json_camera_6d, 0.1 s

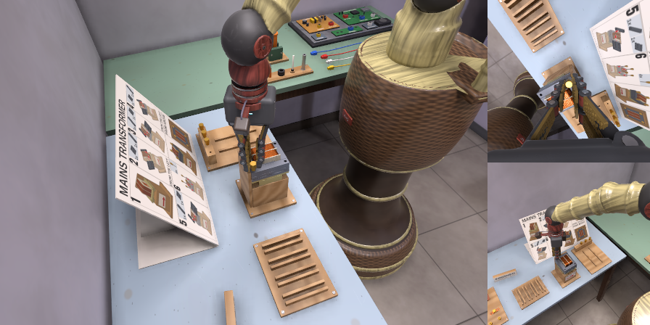R 21 -7 683, 6 68 74, -99 -7 14, 13. Base. Camera 680, -6 -68 -73
{"arm": {"position": [0.021, -0.007, 0.683], "rotation": [-0.143, 0.734, -0.664, -0.988, -0.068, 0.138], "gripper": 0.013}, "base": [0.000, 0.000, 0.000]}

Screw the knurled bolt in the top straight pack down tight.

{"arm": {"position": [0.021, -0.008, 0.682], "rotation": [-0.564, 0.631, -0.532, -0.824, -0.384, 0.417], "gripper": 0.028}, "base": [0.000, 0.000, 0.000]}
